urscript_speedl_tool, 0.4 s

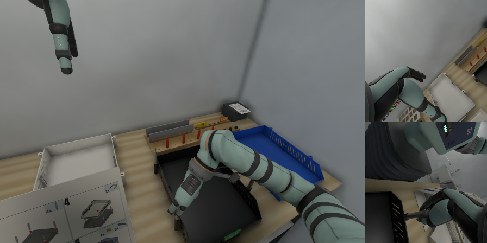R 18 436 233, -22 97 9, -60 -6 -80, 5, tips 14 29 105, 18 49 106, 4 46 106. L -172 72 266, 0 100 -1, 44 -1 -90, 81, tips 13 10 103, 18 -89 104, 3 -90 105. Base. Head -26 26. Camera 550, 4 56 83, 100 -6 0

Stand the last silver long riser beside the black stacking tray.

speedl(in_tool([0.003, -0.002, 0.011, -0.01, 0.00, 0.00]), a=5) # right
rq_move(255) # right
set_thumb([0.000, 0.000, 0.000]) # right
set_index([0.000, 0.000, 0.000]) # right
set_middle([0.000, 0.000, 0.000]) # right
speedl(in_tool([0.000, 0.000, 0.000, 0.00, 0.00, 0.00]), a=5) # left
rq_move(0) # left
set_thumb([0.000, 0.000, 0.000]) # left
set_index([0.000, 0.000, 0.000]) # left
set_middle([0.000, 0.000, 0.000]) # left
set_base([0.000, 0.000, 0.000])
set_head([0.00, 0.00])
